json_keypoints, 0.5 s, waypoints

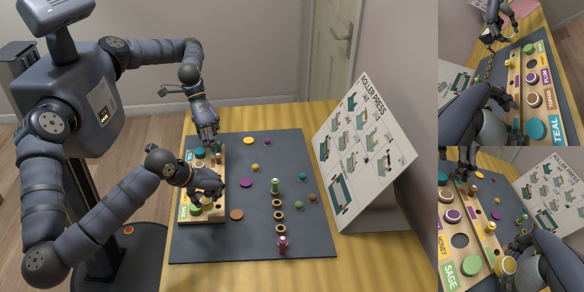R 456 -200 111, 0 0 -100, 72 69 0, 31, tips 15 24 124, 24 70 125, 6 70 125, -10 43 56, -22 42 50. L 393 76 100, 0 0 -100, -56 83 0, 43, tips 15 -18 124, 24 -75 125, 7 -76 125, -10 -41 64, -22 -40 56. Base. Camera 679 -893 848, -19 77 -61, 98 17 -9
{"right": {"points": [455.8, -199.6, 230.8, 438.0, -217.3, 110.8, 474.6, -182.3, 110.9], "thumb": [15.2, 24.0, 124.1], "index": [24.1, 69.5, 125.3], "middle": [6.1, 69.9, 124.8], "ring": [-10.1, 43.4, 55.8], "little": [-22.1, 41.9, 50.5]}, "left": {"points": [393.0, 75.6, 220.3, 375.2, 101.8, 100.3, 410.8, 49.7, 100.2], "thumb": [14.7, -17.6, 124.2], "index": [23.9, -75.4, 125.0], "middle": [6.6, -76.1, 125.0], "ring": [-9.9, -41.0, 63.7], "little": [-22.0, -39.9, 56.5]}, "base": [0.0, 0.0, 0.000]}

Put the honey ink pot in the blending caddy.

{"right": {"points": [422.5, -142.1, 233.4, 414.9, -158.5, 113.5, 430.3, -126.4, 113.4], "thumb": [17.1, 42.5, 119.0], "index": [22.4, 60.3, 123.0], "middle": [5.9, 61.7, 122.6], "ring": [-10.2, 43.6, 55.7], "little": [-21.7, 41.9, 50.4]}, "left": {"points": [572.8, 41.0, 223.4, 545.2, 56.9, 103.5, 600.1, 25.3, 103.4], "thumb": [14.7, -17.9, 124.2], "index": [23.9, -76.2, 125.0], "middle": [6.7, -77.0, 125.0], "ring": [-9.9, -39.9, 65.8], "little": [-21.2, -38.6, 59.5]}, "base": [-0.1, 0.0, 0.000]}
